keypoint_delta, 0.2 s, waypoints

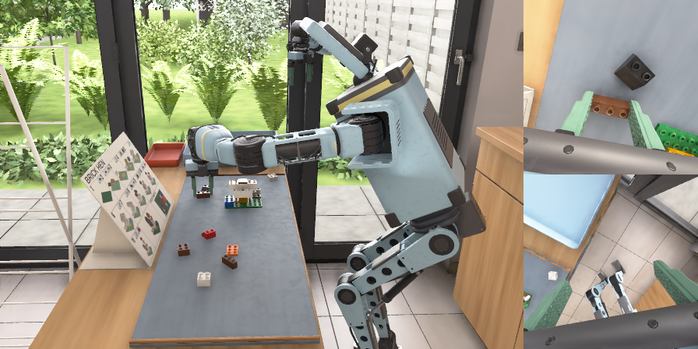R 164 335 1953, 0 100 0, 70 0 71, 110. L -211 658 1509, 0 100 0, 98 0 21, 47. Base. Camera 1446, 0 36 93, 100 0 0

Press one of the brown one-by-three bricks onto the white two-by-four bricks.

R500500500 L500500500491499498509499502 B500500500
